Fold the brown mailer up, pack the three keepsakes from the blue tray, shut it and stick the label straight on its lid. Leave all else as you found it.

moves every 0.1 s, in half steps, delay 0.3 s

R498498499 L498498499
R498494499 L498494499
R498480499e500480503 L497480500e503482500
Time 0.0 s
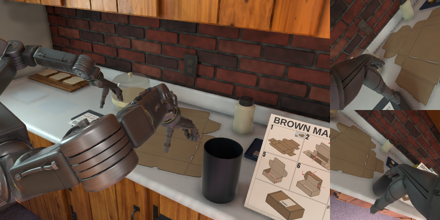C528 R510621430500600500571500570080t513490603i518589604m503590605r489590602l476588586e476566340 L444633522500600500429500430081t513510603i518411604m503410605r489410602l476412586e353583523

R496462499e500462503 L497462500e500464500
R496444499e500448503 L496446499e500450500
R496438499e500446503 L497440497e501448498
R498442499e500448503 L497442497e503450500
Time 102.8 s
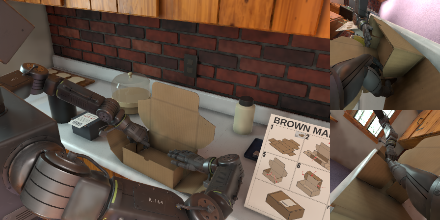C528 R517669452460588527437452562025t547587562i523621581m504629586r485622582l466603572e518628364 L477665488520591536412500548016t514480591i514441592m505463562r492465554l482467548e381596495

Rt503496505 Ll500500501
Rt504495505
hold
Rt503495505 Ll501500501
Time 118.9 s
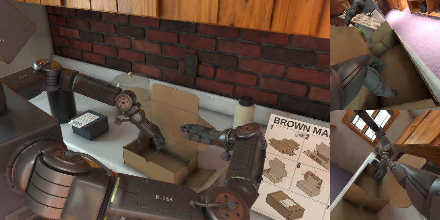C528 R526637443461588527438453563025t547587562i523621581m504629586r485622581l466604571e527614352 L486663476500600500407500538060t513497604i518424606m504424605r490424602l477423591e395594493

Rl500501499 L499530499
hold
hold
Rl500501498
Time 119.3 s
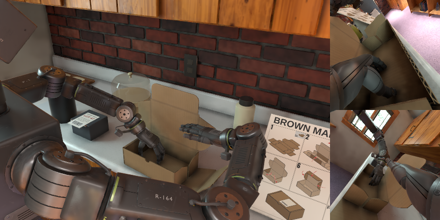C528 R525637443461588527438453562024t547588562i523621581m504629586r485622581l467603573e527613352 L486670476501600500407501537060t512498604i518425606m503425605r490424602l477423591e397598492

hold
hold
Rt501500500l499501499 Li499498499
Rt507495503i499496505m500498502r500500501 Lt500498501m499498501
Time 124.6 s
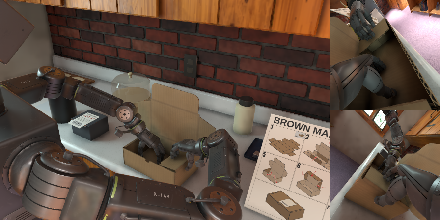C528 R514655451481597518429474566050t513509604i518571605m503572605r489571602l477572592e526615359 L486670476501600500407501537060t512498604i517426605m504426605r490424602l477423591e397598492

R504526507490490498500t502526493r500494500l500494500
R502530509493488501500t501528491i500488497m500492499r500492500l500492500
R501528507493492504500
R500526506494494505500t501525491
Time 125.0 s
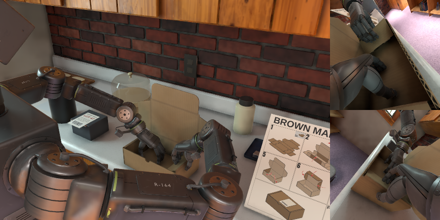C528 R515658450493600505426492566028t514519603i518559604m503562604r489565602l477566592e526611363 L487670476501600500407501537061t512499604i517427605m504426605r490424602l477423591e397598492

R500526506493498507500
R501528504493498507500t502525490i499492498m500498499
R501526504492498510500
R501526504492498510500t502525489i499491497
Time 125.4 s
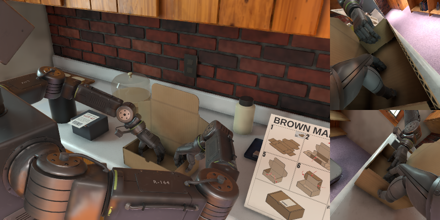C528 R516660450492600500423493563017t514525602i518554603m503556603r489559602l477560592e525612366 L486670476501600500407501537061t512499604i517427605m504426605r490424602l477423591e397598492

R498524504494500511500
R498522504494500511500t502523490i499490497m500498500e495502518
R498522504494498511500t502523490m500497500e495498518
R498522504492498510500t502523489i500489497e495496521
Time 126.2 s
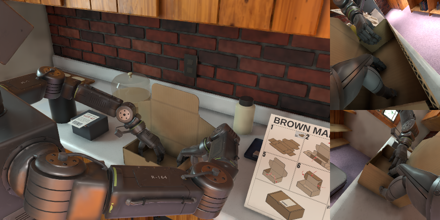C528 R518663449480598492423490563008t515533600i518554603m503555603r489558602l477560592e523611372 L486670476501600500407501537061t511499604i516426605m504425605r490424602l477423591e397598492

R493518507t502523488i499487495e495502513
Rm500496499
hold
hold
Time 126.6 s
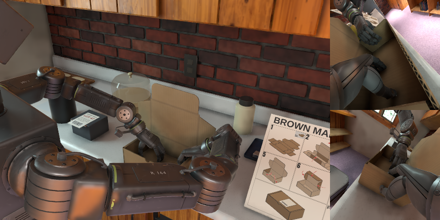C528 R519663449477597489423489563006t516535599i518553603m504555603r489558602l477560592e523610374 L486670476501600500407501537061t511499604i517426605m504425605r490424602l477423591e397598492

R493526507t501517492i499490497m500498500
R493534507t500512495i499493498m500499500
R493542507t499509497i499495499m500501500e494508511
R493540507t499507498i500496499m500501500e494506511
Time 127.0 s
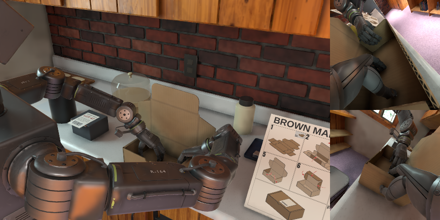C528 R519663448477597489423489563006t516535599i518553603m504555603r489558602l477560592e523610375 L486670476501600500407501537061t511499604i517426605m504425605r490424602l477423591e397598492

R494532505t499507499i500497500m500502501l500499500e495504510
Rt499506499i500499500
Rt499512497i500495499m500496500r500498500l501499500
Rt499512496i500495499r500494500l501499500
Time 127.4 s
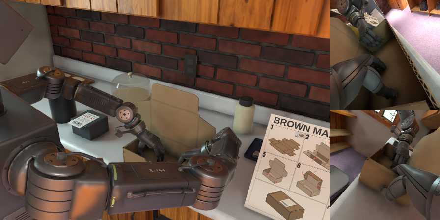C528 R518666449477597489423489563009t516533600i517553603m504556603r489558602l476560592e523610376 L486670476501600500407501537061t512499604i517426605m504425605r490424602l477423591e397598492

Rr500494500
R494522503t500515494i500494499m500497500l501499500
R494514503t502527485i499487495m500494498l501498499
R494504503t503532481i499484493m500493497l501497499
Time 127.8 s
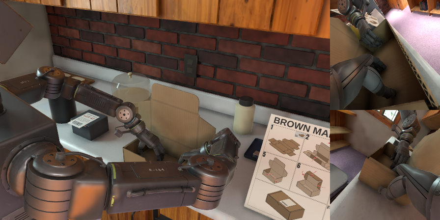C528 R518667449479597491423489562007t516531602i518550603m504553603r489555602l476558592e523610375 L486670476501600500407501537061t511498604i516426605m504425605r490424602l477423591e397598492

R494496503t503533479i499483492m500492497r500499500
R493488504t503533479i500483492m500492497r500497500
Ri501482492
Rt505533478
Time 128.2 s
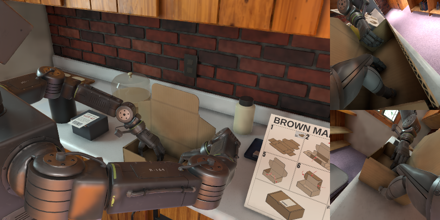C528 R519667449479597490423490562004t515533601i517549603m504550603r489552602l476556591e523610375 L486670476501600500407501537061t511498604i517426605m504425605r490424602l477423591e397598492

Rt505534477r501494498l500499500
R494492503
hold
Rr500495498
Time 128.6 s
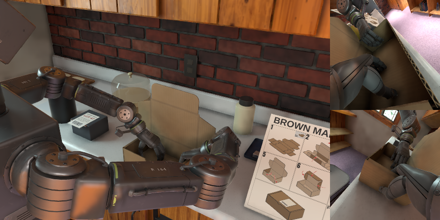C528 R518666449478597488423490563003t514533602i518548604m503549603r489550602l477555591e523609375 L487670476501600500407501538061t512499604i517427605m504426605r490424602l477423591e397598492

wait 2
R496502504t504529482i499486493m500495497r500496499
R496510504t504525486i499489494m500496498r500497499
R496518504t503522489i498491496m500497499l500500501
R496526504t502520491i498492497m501498499r501498499l500501501
R496526504t502518492i499493497
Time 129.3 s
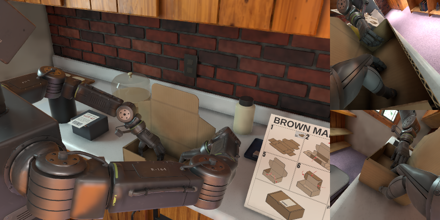C528 R518666449478597489423490563004t515532602i519548604m503549603r489549602l476555591e523610375 L486670476501600500407501538061t512499604i517426605m504425605r490424602l477423591e397598492

Rt500516493i500494498m500499500r501497499l501498500
Rt499515494i500495498
Rt499514494r500498499
Rl501498500
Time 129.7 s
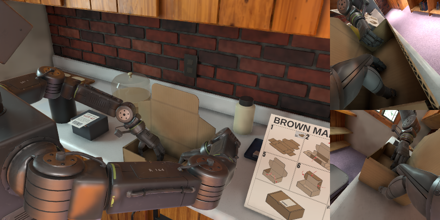C528 R518667449479597490423489562004t516532603i517548604m504549603r490549602l476555592e523610375 L486670476501600500407501537061t511498604i516426605m504425605r490424602l477423591e397598492

Rt499514495
Rt499512496i500496499m500499500
Rt500506499i500498500m500500499r500499500
R496524501t500500499i500501500m500501500r500501500l500501500
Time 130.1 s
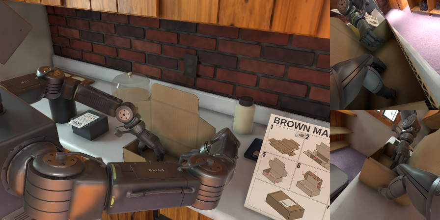C528 R518667449479597490423489562005t516531602i517548604m503549604r490549602l476552592e523610375 L486670476501600500407501537061t511498604i516426605m504425605r490424602l477423591e397598492

Rt500500499l500502500
Rt500499500i500502500m500502501r500502500l500503500
Rt500499500i500503500m500503500r500503500l500504500
Ri500502500r500503500
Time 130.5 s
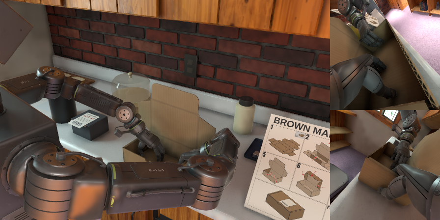C528 R518667449479597491423489562008t516529603i517549604m503550604r490550602l476553592e523610375 L486670476501600500407501537061t511498604i517426605m504425605r490424602l477423591e397598492

Rm500502500
Rl501501500
hold
R499522499t500501499
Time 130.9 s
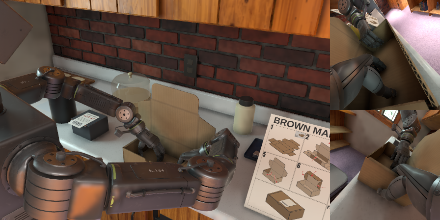C528 R518667450479597492423489563013t516527603i517551604m503553604r490553602l475557592e523611375 L486670476501600500407501537061t511498604i517425605m504425605r490424602l477423591e397598492

hold
Rt500502499
hold
Rt500501500i500501500m500501500r500501500l501502500
R499502499497500500500t498492501i500509501m500508501r500510500l501509500
R496474496507502493500t497488502i500510501m500509501
R497438494517504492500t497489502i500509501
R500406492526504493500t498494501r500503500e530462435
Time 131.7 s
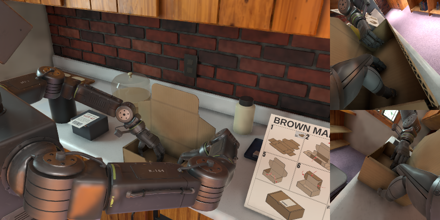C528 R518667450480598492423489563016t516526603i517554604m503555604r490555602l475559592e523610374 L486670476501600500407501537061t511498604i517425605m504425605r490424602l477423591e397598492

R511408482526506496500e526460430
R523432471520510495500m500501500l501500500
R524470473513510496500
R516504485
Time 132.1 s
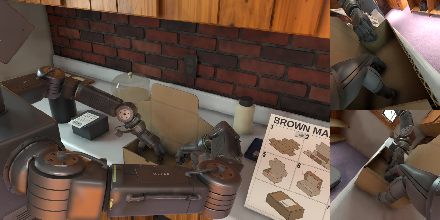C528 R518654448486599506424485563034t513516604i517562605m503562605r490563602l476565592e528605363 L486670476501600500407501538061t512498604i517426605m504425605r490424602l477423591e397598492

R504526496
R501536501
R500532500
Rm500501502
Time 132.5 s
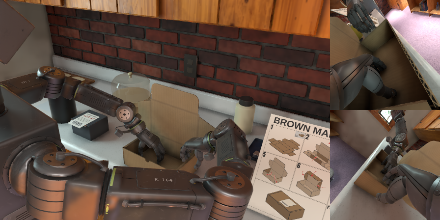C528 R522652445488598512426483565035t513515604i517562605m503563604r490563602l477565592e529604356 L486670476501600500407501537061t512498604i517426605m504425605r490424602l477423591e397598492

Ri500501501m500500504
hold
Rm500500505
Ri501500500
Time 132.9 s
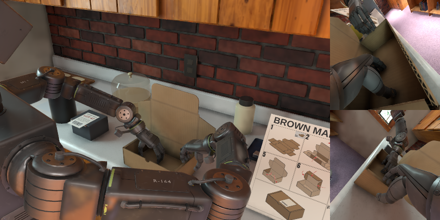C528 R521653445487598514427481565035t513515604i517563605m503563602r490563602l477565592e529605356 L486670476501600500407501537060t512498604i517425605m504425605r490424602l477423591e397598492

hold
Rm501500504
hold
Rm500500504
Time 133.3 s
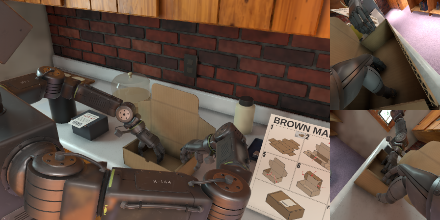C528 R521652445487598514427480565035t513515604i518563605m503564604r490563602l477565592e529605356 L486670476501600500407501537060t512498604i517425605m504425605r490424602l477423591e397598492

R503520500m500500505
R504496499 L497522500
R507472496493502501500t500498500i500503500m500503504r500503500l500503500 L497520500
R507462493491512505500m500503502 L496518501
R508460488491522511500m500502499 L494516500
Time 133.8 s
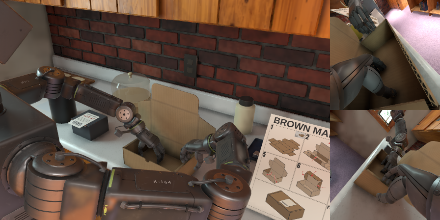C528 R522652445487598514427481565035t513515604i518563605m503564607r490563602l477565592e529605356 L486670476501600500407501537060t512498604i517425605m504425605r490424602l477423591e397598492

R508472482489530515500m500500497 L494512500
R511480479489534518500e504484466 L493512501
R511484479491536519500 L488512508501498501500
R510486478491536519500 L479512516501496501500
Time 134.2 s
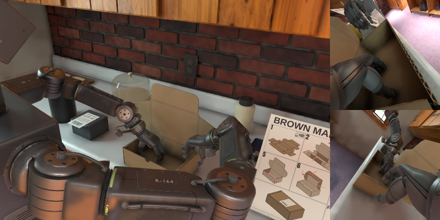C528 R523646443483598510435481574040t512514604i518566605m503566607r490566602l477568592e530602352 L486670476501600500407501538060t512498604i517425605m504425605r490424602l477423591e397598492

R510488478489536521500 L468512527500494500500t500499500
R509488481489536521500 L456512538500492500500
R506488483489536521500 L448512547500490500500
R507488480491538519500 L444512551500490500500
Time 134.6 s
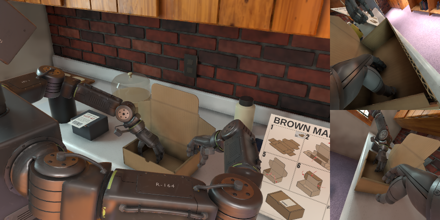C528 R525643439473596509456479587040t513513604i518566605m503565606r490566602l477568592e530600345 L484670478500600500407500536055t514492604i518424605m504424605r490424602l477423591e394598493

R508488479489538518500 L444512551500490500500e452504506
R508488479488536519500 L444512551500490500500e453502505
R509488481489536521500 L444512551500490500500e452502503
R509488481489536521500 L444512554500488500500e450506502
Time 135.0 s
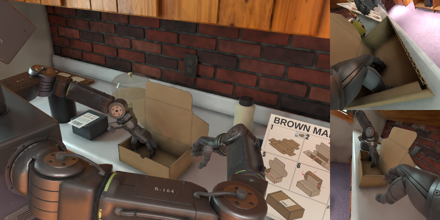C528 R527641435464592511480481596040t513513604i518566605m503566606r490566602l477568592e530598338 L476670486500600500405500530056t514492604i518424605m504425605r490424602l477423591e386597494

R508488479491538519500 L442512555500488500500e449504500
R508488479491538519500 L442512553500490500500e453504499
R508486479491536519500 L448512547499490501500e460506498
R508486479489536521500 L457512539e468508497
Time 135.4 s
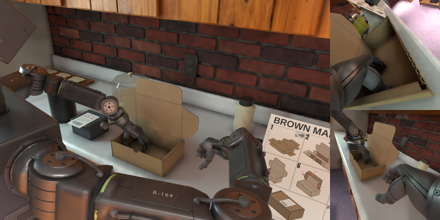C528 R529639431455588514505487599040t513513604i518566605m503566606r490566602l477568592e529596332 L468670494500600501403500524056t514492604i518424605m504425605r490424602l477423591e377597495

R508488479488536519500 L467512530500494500500e476506497
R505490482489534518500 L474512521500496500500e482504498
R503492489494522511500 L478512517500496500500e492504500
R500496497497510506500 L479510516
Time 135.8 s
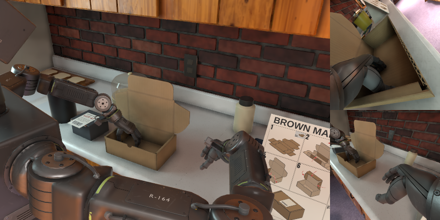C528 R530636427448583520528495596040t513513604i518566605m503566606r490566602l477568592e528593325 L461670501500600500402500519056t514492604i518424605m504425605r490424602l477423591e371597495

L484504512
L490498507
L494492503
L494486500
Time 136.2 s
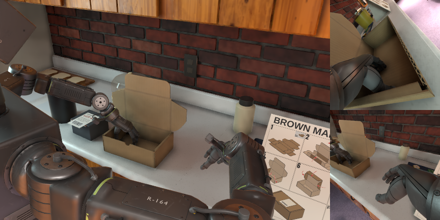C528 R531635426446581523538499593040t513513604i518566605m503566606r490566602l477568592e527593323 L458670504500600500402500517056t514492604i518424605m504425605r490424602l477423591e369597494

L496486498
Lt500502500m500499501
hold
hold
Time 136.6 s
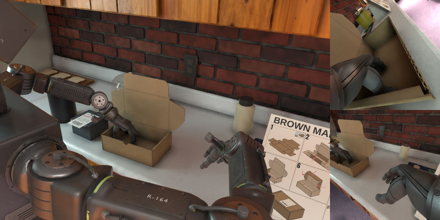C528 R531635427446581522538500593040t513513604i518566605m503566606r490566602l477568592e527593323 L458669504500600500402500517058t513495604i517425606m504425605r490424602l477423591e368596494

hold
hold
hold
R496498496 L497498497
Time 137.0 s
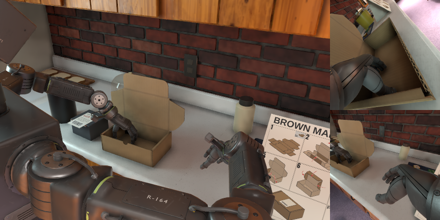C528 R531635426446581522538500593040t513513604i518566605m503566606r490566602l477568592e527592323 L458668504500600500402500517060t513497604i517425606m504424606r490424602l477423591e368596494

L494498497
R496498496 L494498497
R497498497
hold
hold
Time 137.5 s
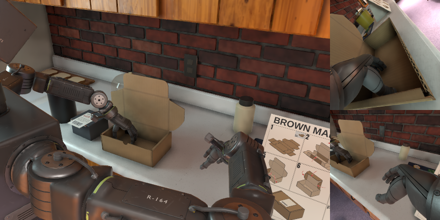C528 R531635426446581522538500593040t513513604i518566605m503566606r490566602l477568592e527592322 L457668504500600500402500517060t513497604i517425606m504424606r490424602l477423591e368596494

L500498497
L502498496 B501500502
L506498492500502500500 B502500505
L509500489 B502500507
L514500485500504500500 B503500509
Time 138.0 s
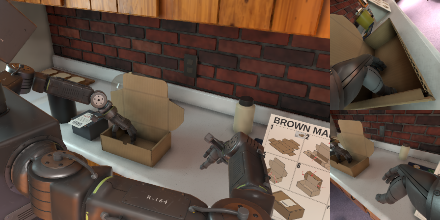C528 R531635426446581522538500593040t513513604i518566605m503566606r490566602l477568592e527592323 L457668504500600500401500517060t513497604i517425606m504424606r490424602l477423591e368596494

L515500481500506500500 B504499512
L520498477500508500500 B505499515
L525500476500508500500 B506500516
L528498474500508500500 B506500518
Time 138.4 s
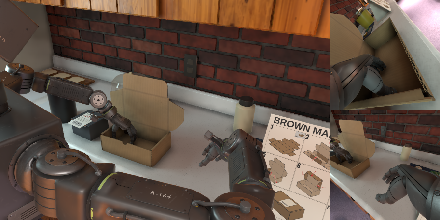C528 R530635431445581521535500594040t513513604i518566605m503566606r490566602l477568592e529592327 L457668504500600500401500517060t513497604i517425606m504424606r490424602l477423591e367596495

L530500470499510498500 B506499520
L531498468499510498500e530500502 B507499521
L533498464500510500500e535498503 B508500522
L535500464500510500500e537500503 B508500522
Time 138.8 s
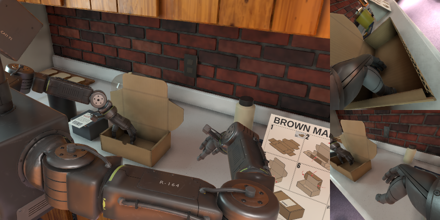C528 R529635439444581518530500595040t513513604i518566605m503566606r490566602l477568592e533592336 L457668504500600500401500517060t513497604i517425606m504424606r490424602l477423591e367596495

L536500464500512500500e537500503 B508499523
L535498463502512499500 B508499523
L535498462502512499500 B508499523
L536498463500510500500 B507500523
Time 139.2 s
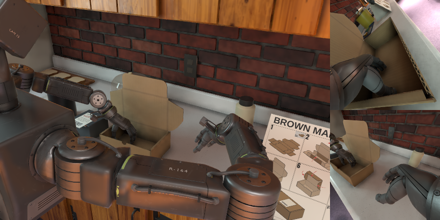C528 R526635450443581514523500597040t513513604i518566605m503566606r490566602l477568592e538592347 L457668504500600500401500516060t513497604i517425606m504424606r490424602l477423591e367596495

L533498466499510498500 B507500522
L532500467499510498500 B507499521
L529500470500510500500 B507499519
L528500471500510500500 B506500518
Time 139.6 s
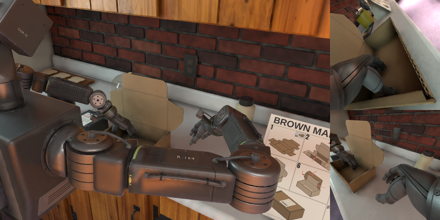C528 R523635460442581510516500599040t513513604i518566605m503566606r490566602l477568592e541593358 L457668504500600500401500516060t513497604i517425606m504424606r490424602l477423591e366596495

L524498473500508500500 B505500516
L519498477500506500500 B505499514
L516498479500506500500 B504499512
L516498483 B503500509
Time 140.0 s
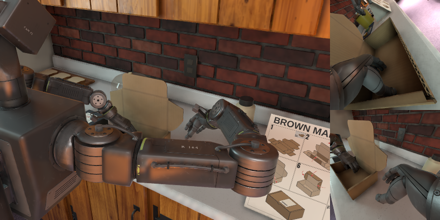C528 R520635469442581507511500599040t513513604i518566605m503566606r490566602l477568592e544593368 L457668504500600500401500517060t513497604i517425606m504424606r490424602l477423591e366597496

L512498488500504500500 B502500507
L505498491 B502500504
hold
hold
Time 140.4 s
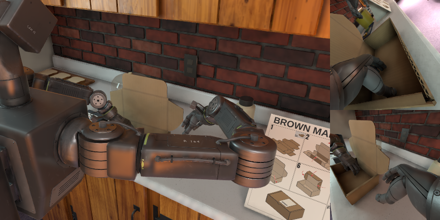C528 R518635473441581505508500600040t513513604i518566605m503566606r490566602l477568592e545593373 L457668504500600500401500517060t513497604i517425606m504424606r490424602l477423591e366598496

hold
R515498517502514508500 L499508498500504500500
R530500537505528515500 L501518497500506500500
R541502551505538520500 L503526497500510500500
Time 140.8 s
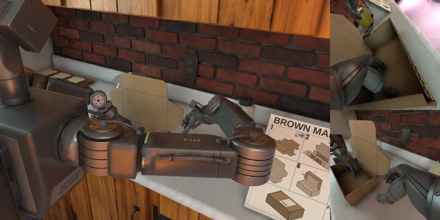C528 R517635474441581505508500600040t513513604i518566605m503566606r490566602l477568592e545593374 L457668504500600500401500517060t513497604i517425606m504424606r490424602l477423591e367598496

R544502557506542522500 L503528497499510498500
R540502563506540522500 L498524496
R533504573507536519500 L497524497i501499499
R520510587505530515500 L495524498501502502500t499499500m500497500
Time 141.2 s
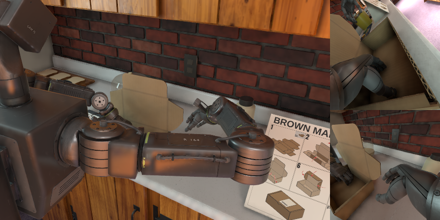C528 R524635482435574519527499596040t513513604i518566605m503566606r490566602l477568592e545594377 L458670503501600500402501522059t513497604i517426606m503426605r490424602l477423591e368600495

R502512596506524513500e489510578 Li501498500
R473512581e489502567 Lt499498501m500497501
R449512552503508503500e492488550 Li501498501
R439512515e498484519 Lt499497501
